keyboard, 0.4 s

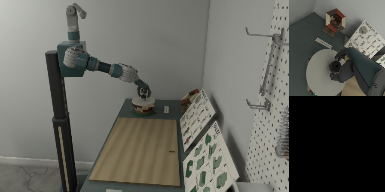R -4 644 1745, 1 100 1, 97 0 -24, 53, tips 15 13 124, 24 80 125, 6 81 125, -10 41 61, -22 40 56. Base. Camera 1648, 0 35 94, 100 0 0

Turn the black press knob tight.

> a1 w1 q46 x1 ring 0 0 2 little 0 0 1
